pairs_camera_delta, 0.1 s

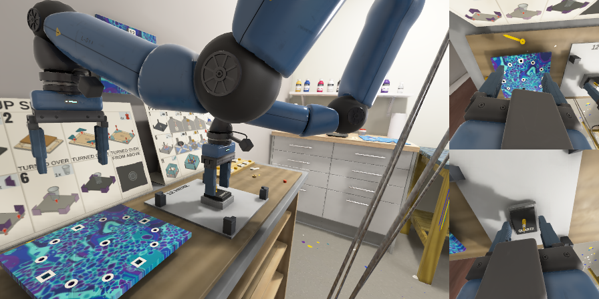R -20 102 582, -5 98 21, 52 -15 84, 60. L -276 21 388, -5 98 21, 71 -11 70, 81. Base. Camera 1136, 5 -98 -21

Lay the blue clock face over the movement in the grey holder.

R: position x=-5 y=-26 z=-12 rotation rx=-0.5 ry=+8.8 rz=+1.9 grip=+5 | L: position x=+3 y=+19 z=-27 rotation rx=-0.7 ry=+13.7 rz=+2.9 grip=-11 | base forward=+0 left=+0 turn_left=+0.0
